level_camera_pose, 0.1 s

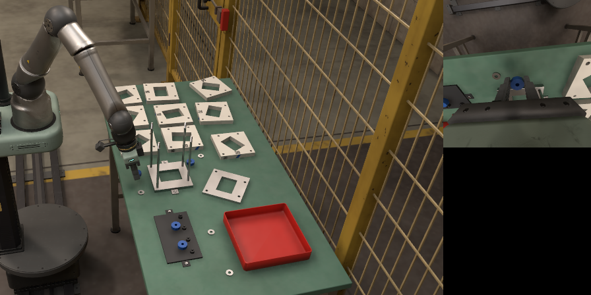R -176 1235 1423, 20 98 6, -28 0 96, 29. Base. Camera 1281, 6 61 79, 100 -10 0
R456809606520598506472500596029 B500500500

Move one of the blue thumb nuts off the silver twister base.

R453810605513599504472500596000
